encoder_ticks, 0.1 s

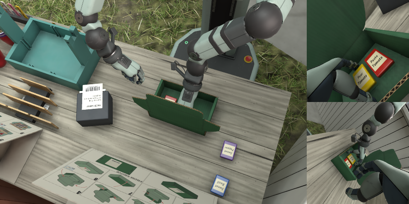R joints 135 9 -14 99 -48 -26 -80, 502 -181 148, 15 -1 -99, 5 100 0, 35, tips 13 15 104, 20 63 105, 5 62 105, -8 34 55. L joints 110 -4 44 99 46 23 10, 509 6 22, 0 -1 -100, -100 2 0, 81, tips 12 8 104, 20 -87 105, 5 -87 105, -8 -34 54. Torso joints 674. Base. Camera 880 149 1111, -30 -22 -93, -36 93 -10
3585,2146,1889,3177,1505,1749,1134,35,13,15,104,20,63,105,5,62,105,-8,34,55,3299,2002,2548,3173,2577,2315,2161,81,12,8,104,20,-87,105,5,-87,105,-8,-34,54,674,0,0,2048

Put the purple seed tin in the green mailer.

3586,2146,1889,3178,1505,1749,1133,35,13,15,104,19,62,105,5,62,105,-8,34,55,3313,2006,2555,3183,2583,2307,2165,81,12,8,104,20,-87,105,5,-86,105,-8,-34,56,674,0,0,2048
